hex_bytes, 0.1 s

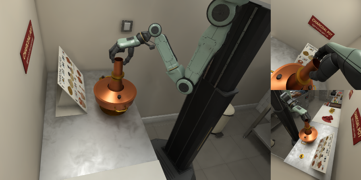R -12 576 943, -26 97 -4, -96 -26 -14, 49, tips 19 21 149, 31 88 150, 9 89 150, -14 51 67. Camera 942, 9 63 77, 99 -14 0

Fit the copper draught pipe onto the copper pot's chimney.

8027F284E7DE7E37F7B56800800800800800800800800800800800800
